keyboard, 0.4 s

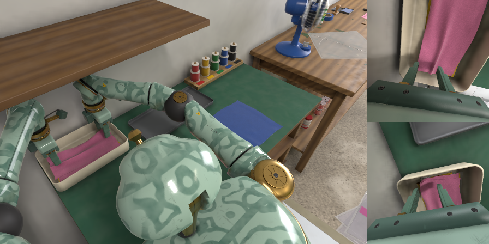R -301 632 618, -4 100 6, 69 7 -72, 46. L -434 628 491, -5 100 7, 68 8 -73, 45. Base. Camera 1480, 0 69 72, 100 0 0

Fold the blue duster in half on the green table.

R> a1 r16 w1 x6 L> r15 x5
